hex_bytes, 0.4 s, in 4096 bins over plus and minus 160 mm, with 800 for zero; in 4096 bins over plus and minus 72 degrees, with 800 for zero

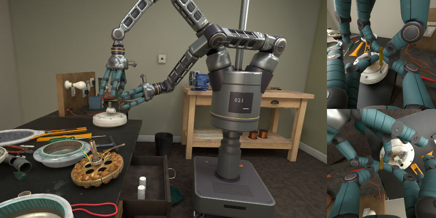R -285 160 1237, 0 100 1, -23 1 -97, 10, tips 0 -21 231, 37 145 221, 0 18 233, -37 145 221. L -273 201 1240, -90 22 -38, -39 1 92, 13, tips 0 21 231, 37 -140 226, 0 -20 234, -37 -124 232. Camera 496, 1 21 98, 100 -4 0

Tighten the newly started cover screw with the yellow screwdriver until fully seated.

7F47FD7FD7F7804D3BFFF80080080080075486080080080080075985D800801800800800800E848008228048008008008007D87FB800800800
